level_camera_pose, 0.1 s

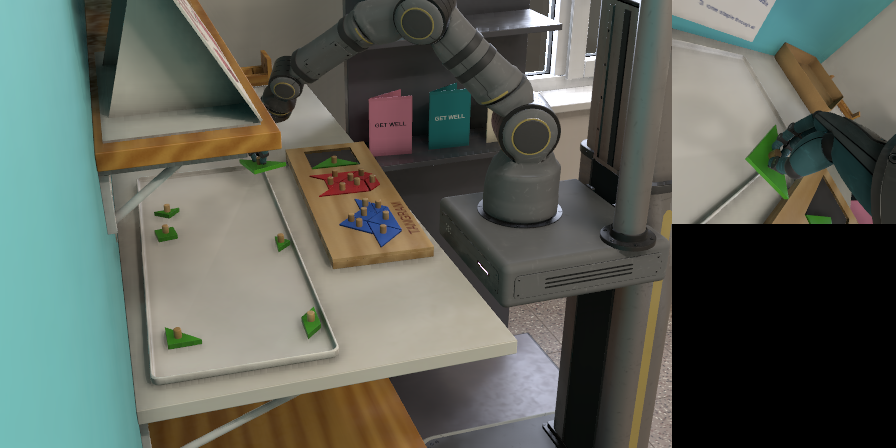R -173 662 1658, 0 100 0, -56 0 83, 6, tips 13 29 104, 20 49 105, 5 45 105. Base. Camera 736, -1 44 90, 100 3 0
R457666665500600500444500583006t500500500i500500500m500500500 B500500500

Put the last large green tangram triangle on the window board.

R472665676500600500480500598003t500503499i500499500
